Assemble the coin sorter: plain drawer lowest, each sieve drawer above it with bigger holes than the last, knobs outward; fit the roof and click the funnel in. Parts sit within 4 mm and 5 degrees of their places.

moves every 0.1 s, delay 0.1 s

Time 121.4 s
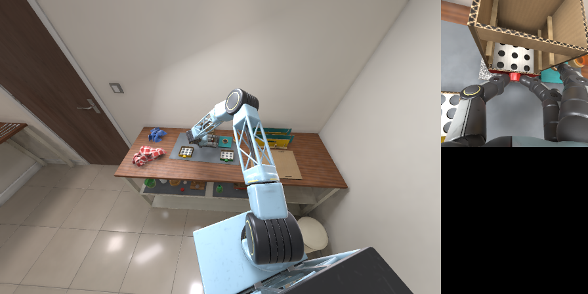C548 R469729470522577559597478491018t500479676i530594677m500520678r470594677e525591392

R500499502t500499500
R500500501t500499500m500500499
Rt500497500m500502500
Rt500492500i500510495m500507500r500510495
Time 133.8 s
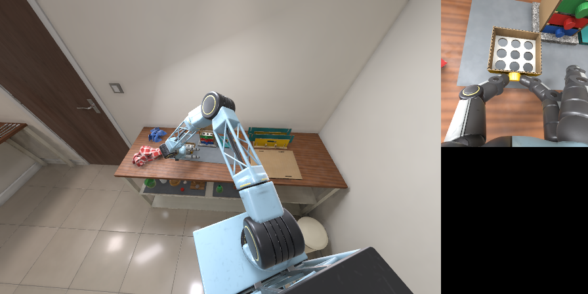C548 R431728437515580558599490489018t500478675i530607671m500519678r470611668e499591385

R545471500493502501500t500522491i500498501m500467484r500492505
R544472500493502500500t500524489i500499500m500463481r500492505
R544472499493502500500t500527487i500499500m500460478r500493504
R543472502493502501500i500497501r500496502
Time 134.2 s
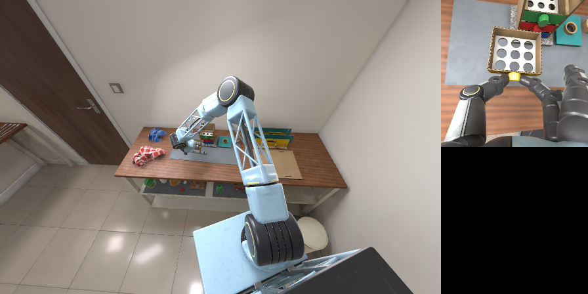C548 R450715437515586550599490488018t500478675i530605672m500519678r470601674e517575385

R540474509493502501500i500495503m500460478e542479494
R533480515493502500500i500494503r500498500
R520489520494502500500i500494503
R508495519496501500500t500526488i500496502r500497501
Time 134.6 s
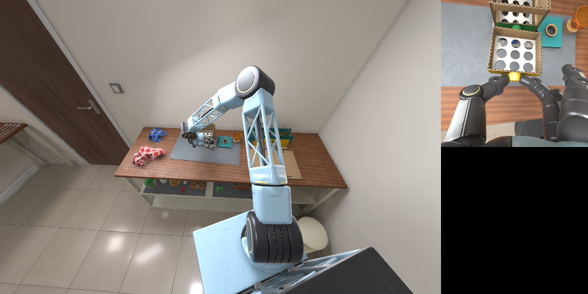C548 R465706441515590541598490486017t500478675i530600674m500519678r470597675e534566382

R502499511t500521491i500495502m500468484r500495502
Rt500516494i500494502m500475490r500493503
R501499500t500512496m500481493r500495502
Rr500499500
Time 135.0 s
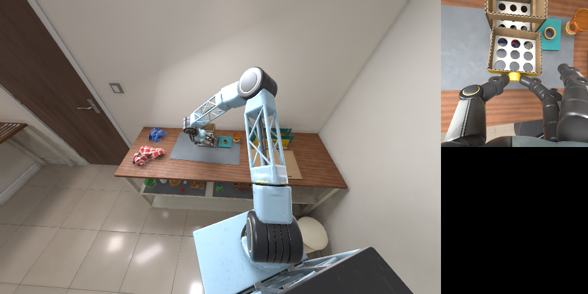C548 R466705445515591538598489486018t500478675i530593677m500519678r470592677e537567383

Ri500501500m500480492r500502499
hold
R500500504500500501500
R501499510
R500499511499499501500
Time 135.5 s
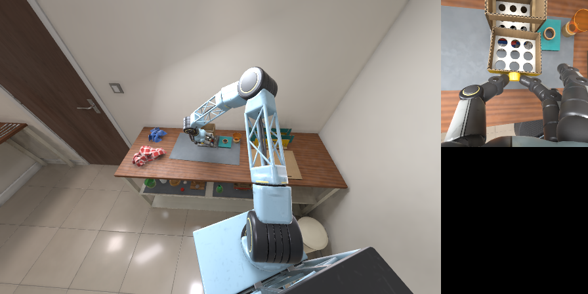C548 R466705445515591538598490486018t500478676i530594677m500519678r470593677e537567383

R498500506
R500499502500497500500
R504499501501494500500
R506497501501495500500i500501499r500502500
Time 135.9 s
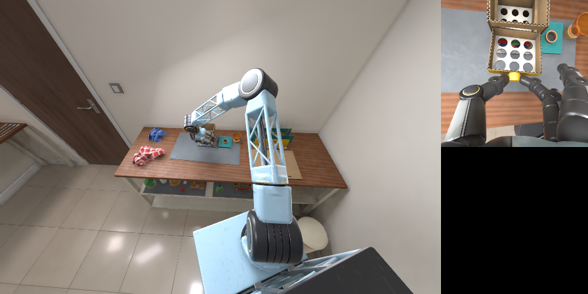C548 R466705448514592538599490488018t500478676i530594677m500519678r470593677e538568383

R505495500502497500500
R502501500506499500500
R501510501510500499500
R500517505513501498500t500515494m500477490
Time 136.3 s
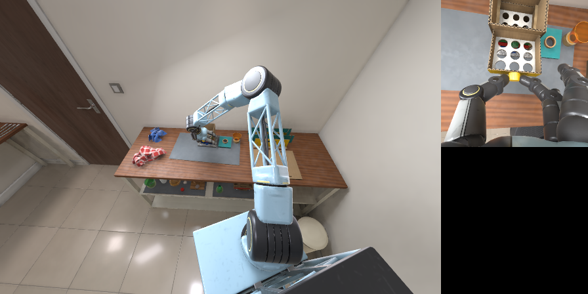C548 R468704449511590543599491493018t500478676i530594676m500519678r470595677e539566382

R500520509515500498500t500518493m500473488
R500515508512500499500t500521491m500469485
R500507503t500523490m500465483
Rt500524489m500464481
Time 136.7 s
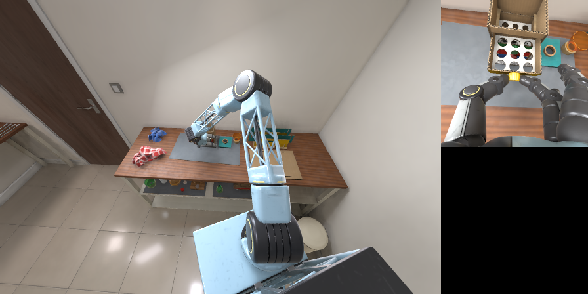C548 R468711452513580558599490491018t500478676i530595676m500519678r470595677e532570384

Rt500519492i500497501m500471487r500498500
Rt500513495i500496502m500480492r500497501
R501500505i500498501m500481492
R502500513r500501500
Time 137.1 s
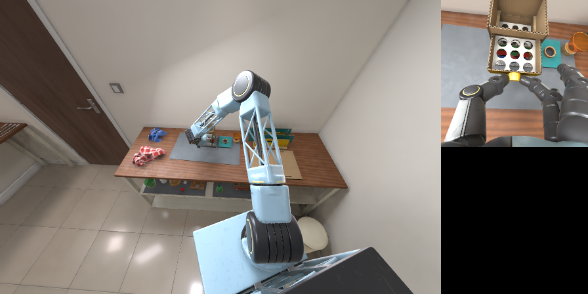C548 R468712452514579559599490490018t500478675i530593677m500519678r470593677e531570384

R504500522i500502499
R504500528
R504499530
R504499530t500511496m500482493r500500499
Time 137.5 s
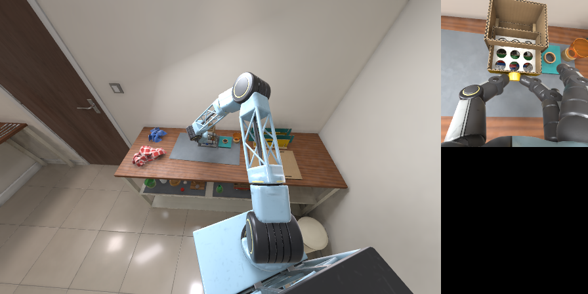C548 R469712461514579559599490490018t500478675i530593677m500520678r470594677e532572385

R504500524t500505498m500492497r500500499
R503500516t500499500i500499500m500500501r500501500
R501499509m500501500r500501500e504505502
R500499504
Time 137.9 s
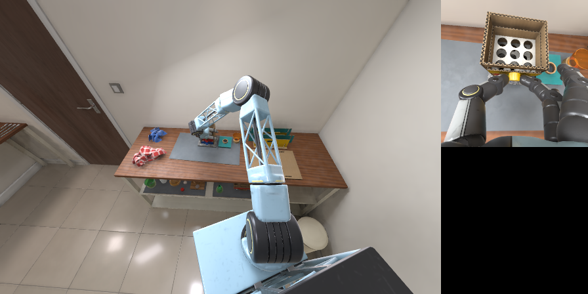C548 R470712471514580559599490490020t500477676i530593676m500520678r470594676e532576387

R500500502t500499500m500500499
Rt500498500i500503499m500502500r500501499
Rt500494500i500508497m500506500r500507497
Rt500490500i500519491m500508500r500518490
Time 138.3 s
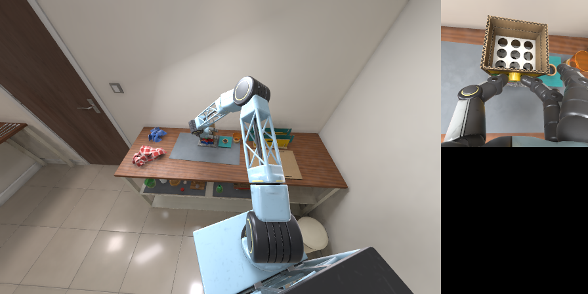C548 R470711473513579559599490491024t500475676i530594676m500523678r470595676e533577387

Rt500490500i500517490m500506500r500520488
Rt500491500i500516490r500516489
R500500499t500494500i500514489r500514490
R499498491i500511491r500510493
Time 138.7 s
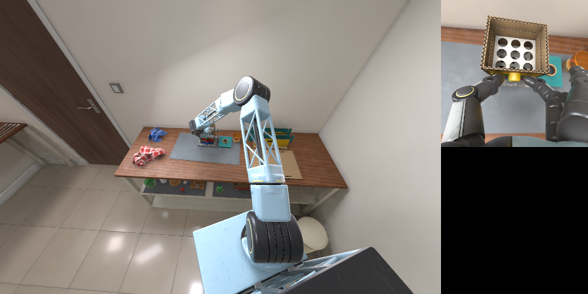C548 R470711472513579559599490491040t500466676i530614665m500529678r470615664e533576387

R499496482500501501500t500499500i500508493m500503499r500507494
R506498475499509503500t500498500m500507500
R516504473496518505500t500495500m500509500r500503497
R524510480494524506500
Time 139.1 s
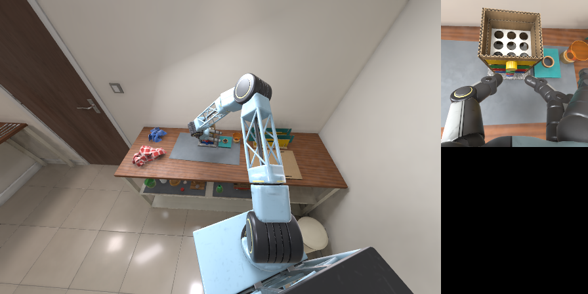C548 R472711464516580557598493482047t500463676i530624657m500533678r470621660e533573386

R530513489494528507500
R532516493494530508500m500502500
R532517494493530508500
R532516495493530508500e522516507
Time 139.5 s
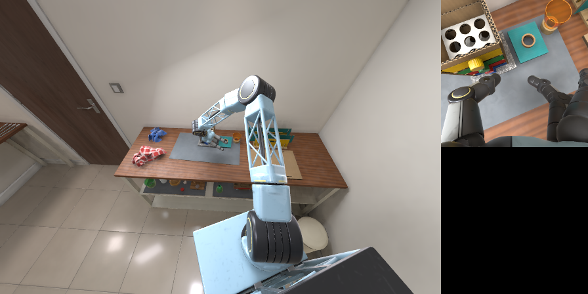C548 R485717459527587541583501444056t500459676i530624657m500538678r470622659e538576387

R531515496494530508500e524517507
R531515500494530508500
R529516504495529508500
R527516512496529509500
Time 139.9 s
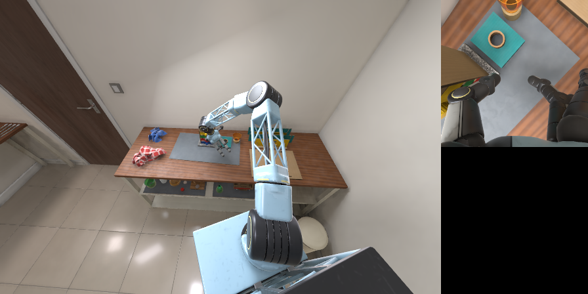C548 R498724457530593520550503413056t500459676i530624657m500539678r470622659e548583390

R525516519497529509500
R522515528498528509500
R518514534499526508500
R514511531500521507500
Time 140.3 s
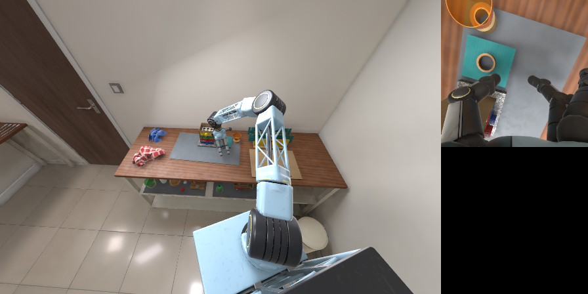C548 R506730465524597506513503401056t500459676i530624657m500539678r470622659e556594393

R509507523501514505500
R504503513501507502500
hold
hold
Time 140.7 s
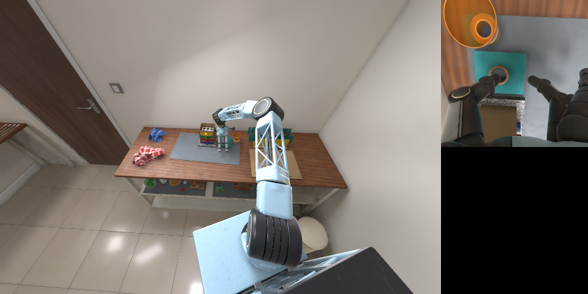C548 R510733475517598501489503401056t500459676i530624657m500539678r470622659e558604395

R500499499501499500500
hold
R500501500
R499506500
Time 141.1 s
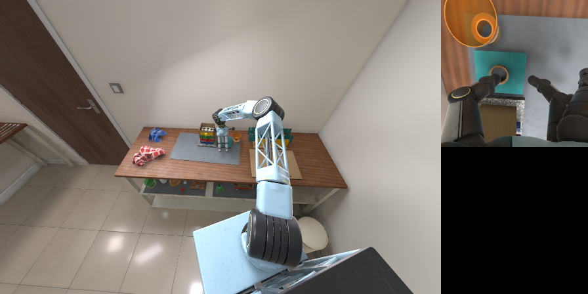C548 R510733475517598502490503401056t500459676i530624657m500539678r470622659e558603395

R498512499
R499517499
R500518500t500501500m500499500r500502498
R500516500t500504500m500495500
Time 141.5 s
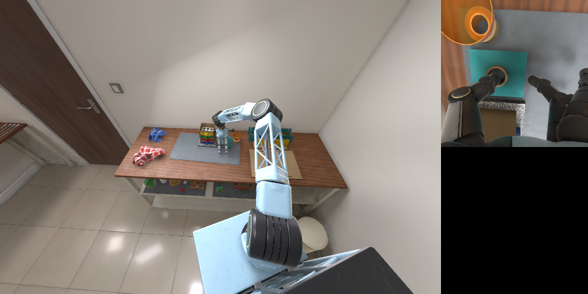C548 R510739475517598502490503401056t500459676i530624657m500539678r470622659e557606396

R500513499501500500500
R500507500t500505500m500495500
R500503500t500504500m500495500
Rt500504500m500495500
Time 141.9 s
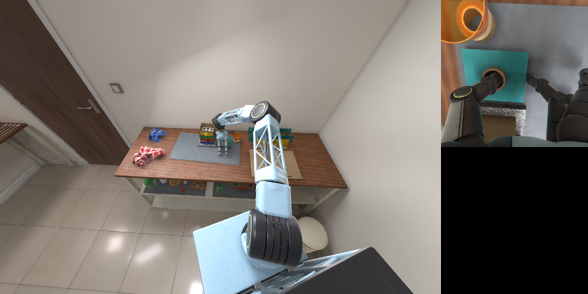C548 R510743475517598502490504401049t500462676i530624657m500534678r470621660e556610397

Rt500504500
Rt500504500m500495500
Ri500500501m500494499
R501501500t500514496i500497503m500477493r500500499
R500493498t500524492i500493506m500462485r500496503
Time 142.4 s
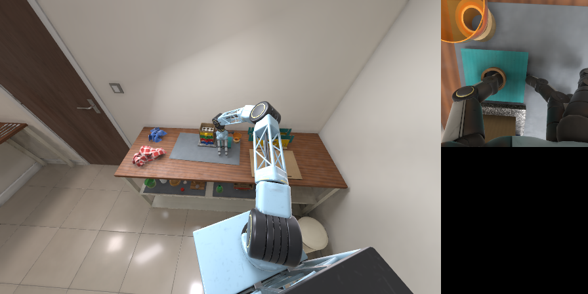C548 R509743475517598502490504401043t500466676i530625657m500533678r470621660e556610397

R500482495501499499500t500527490i500493506m500458482r500493505
R501468486501492499500t500529489i500492506m500458481r500494504
R502462477501483500500i500492506m500458482r500497502
R504462472501475500500t500528490i500492506r500499500
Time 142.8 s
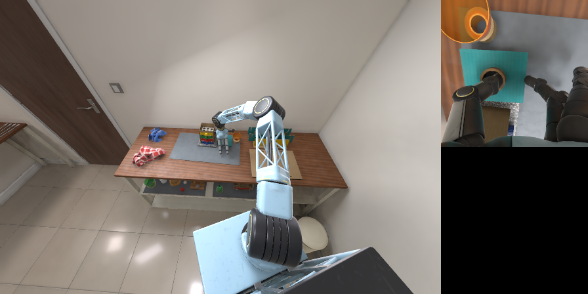C548 R510734470518598505499505400039t500468675i530616664m500530677r470608670e559602395

R505467469501470499500i500492505
R504470468502468499500i500492505r500502498
R505471468502468499500i500492505
R505471470501468499500i500492505
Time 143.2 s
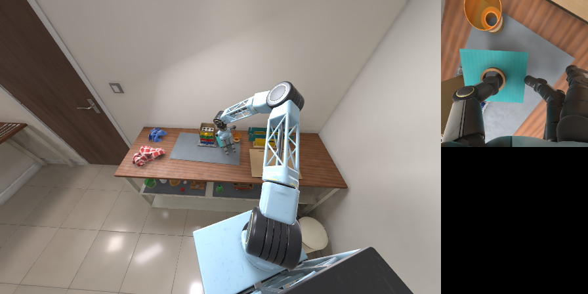C548 R512720458515598516542508410039t500468675i530606671m500530677r470603674e569582387

R504472473501468499500e527471477
R501472481502468499500e525478479
R498473492502468499500
R492476512501471500500
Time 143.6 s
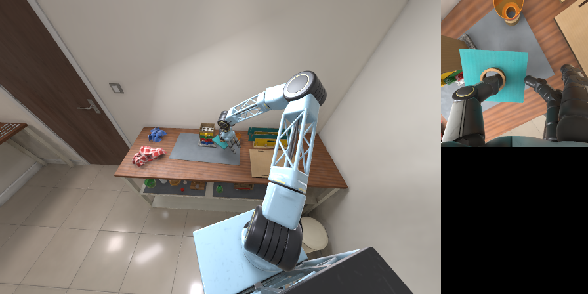C548 R513707448507597524580509440039t500468675i530600675m500530677r470602674e579568377

R486479530501475500500
R484485543501480500500
R482489547501484501500
R482491548501487501500
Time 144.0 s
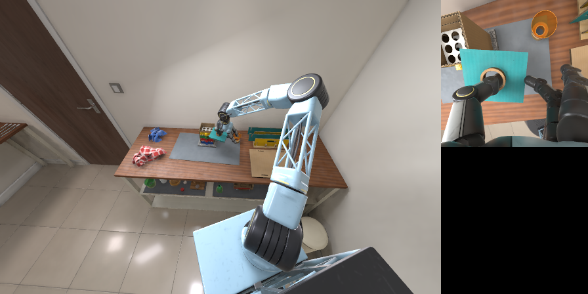C548 R507699462498597526595510472039t500468675i530599675m500530677r470602674e583571377

R483492546501488501500
R486494537501490500500
R490496526502493500500
R495497513
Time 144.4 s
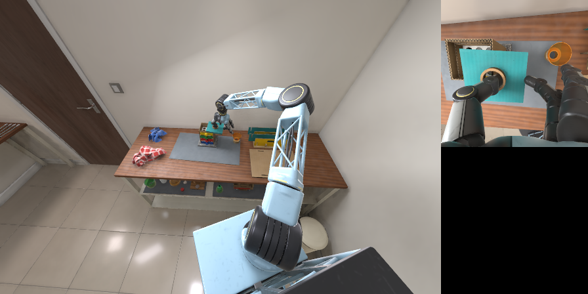C548 R500696479493597525599510489039t500468675i530599675m500530677r470602674e580583384

R499499504
hold
R500500500
R499500500
R491500503
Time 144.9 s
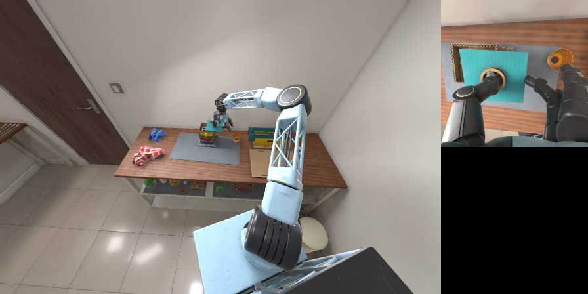C548 R499696481492596526599511490039t500468675i530599675m500530677r470602674e578584385

R482501508
R473503511499500499500
R468504512
R473507511499500499500
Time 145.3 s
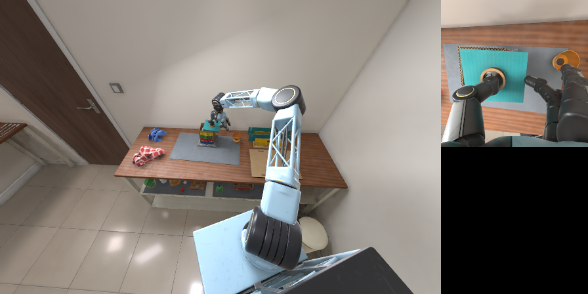C548 R492697484492596526599510490039t500468675i530599675m500530677r470602674e572587388

R482510508
R489508507
R493503507
R496503504499500499500
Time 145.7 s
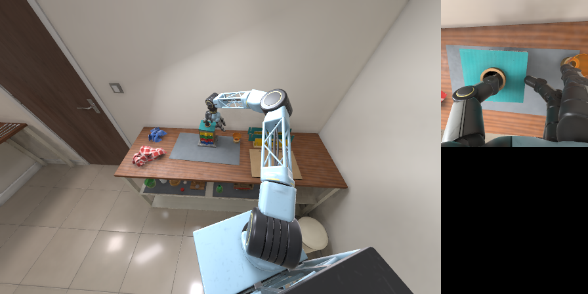C548 R483700488493597524599509490039t500468675i530599675m500530677r470602674e563593392

R498506502497500498500
R499507502495500496500
R500506501494500495500
R500505500496500497500
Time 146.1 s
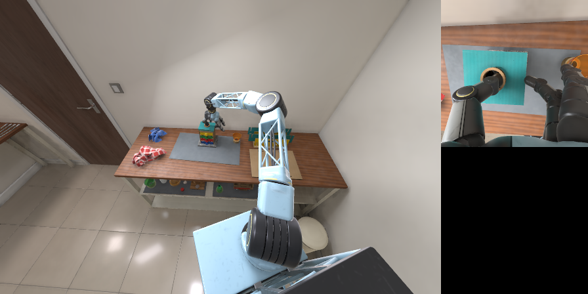C548 R482702489496598520599506490039t500468675i530599675m500531677r470602674e558596394

R500504500498500499500
hold
hold
R500501499
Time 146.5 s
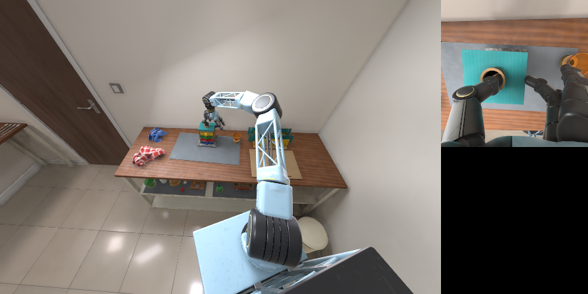C548 R482702489499599516599502490039t500468675i530599675m500531677r470602674e555598395

R500499499501500501500
R500499498
R500499497501500501500
R500501498503500500500
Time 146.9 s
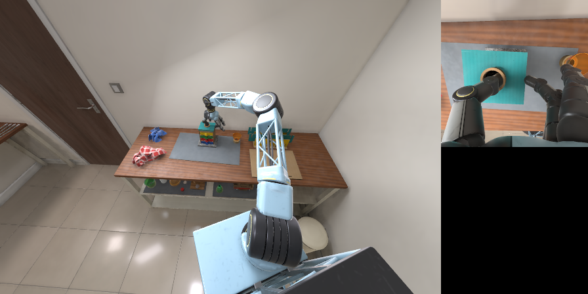C548 R482701489499599517599503490039t500468675i530599675m500531677r470602674e556597394

R500503498506500500500
R500503498506500500500
R500503499505500500500
R500503500503500499500
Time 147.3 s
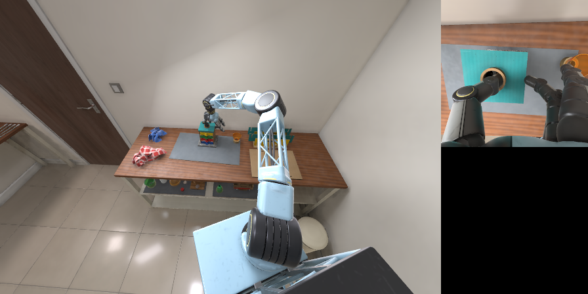C548 R482702488499597523599504490039t500468675i530599675m500531677r470602674e558594393

hold
hold
R500501500
Rt500521493m500467488r500505497
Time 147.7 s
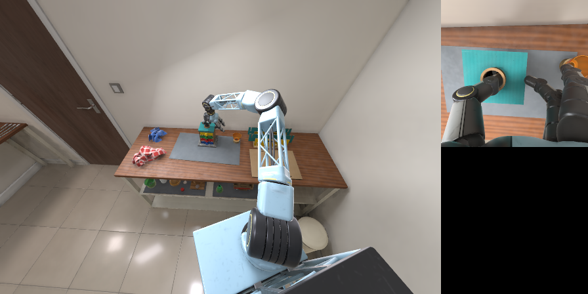C548 R482703488500597526599503490039t500468675i530599675m500531677r470602674e558593393

Rt500507498m500488497r500502499
Rt500499500m500500501r500501500
Rm500501500r500499501
hold
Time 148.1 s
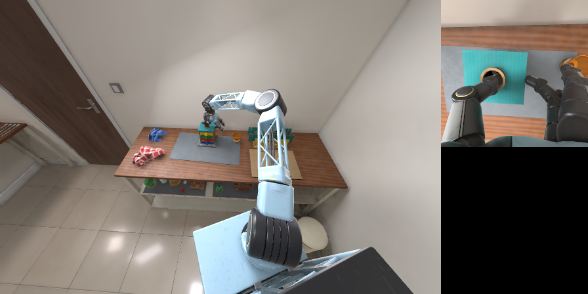C548 R482703488500597526599503490043t500466675i530599675m500532678r470603674e558593393

Rt500499500
Rt500497500i500505497m500502500r500504497
Rt500494500i500511493m500505500r500509494
Rt500494500i500515491m500505500r500515490
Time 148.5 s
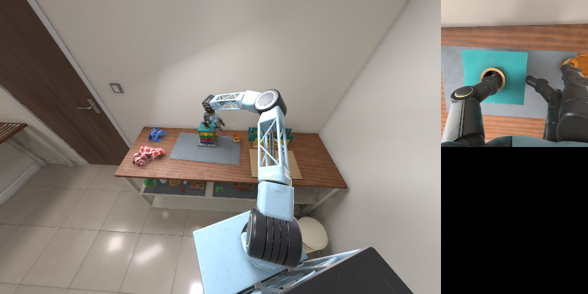C548 R482703488499597526599503490046t500464675i530602674m500534678r470601675e558593393

Rt500496500i500516489m500503500r500521485
R500498500t500499500i500513490r500517488
R500489500i500506495r500508494
R501479500t500498500i500509492m500502500r500506494
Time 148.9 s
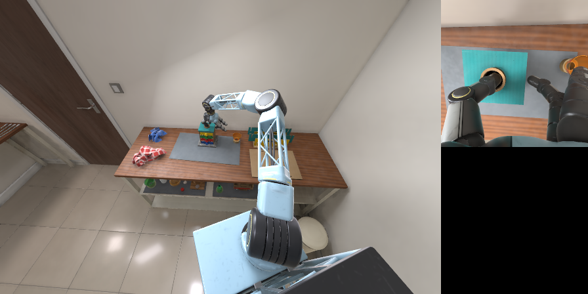C548 R482703488499597526599503490054t500460675i530617664m500538678r470619662e558593393

R506471499500502500500t500494501m500506500
R515471499501505500500t500491501i500505496m500509500r500504496
R531488499501510499500t500489500i500504496m500511500
R545506499501515499500t500488500i500502498m500512500
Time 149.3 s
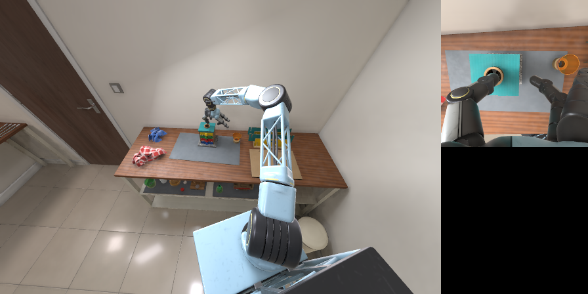C548 R485692488500596527599504486063t500456676i530623659m500542678r470623658e561587390

R552518499501517499500t500488500m500512500
R551519500501517499500t500491500
R549522500501518499500
R547526500501519498500t500497500
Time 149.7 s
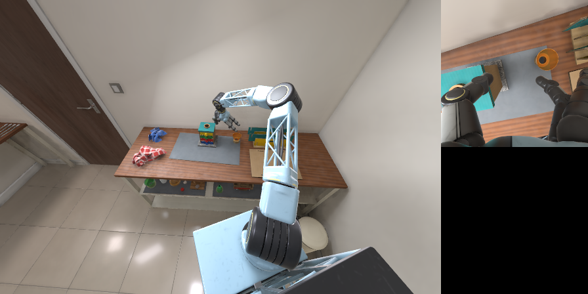C548 R508699488509596528592503460091t500442676i530625657m500557678r470624657e568584388

R543529500501519498500
R539531501501518498500
R535533502501518498500
R532533502501518498500
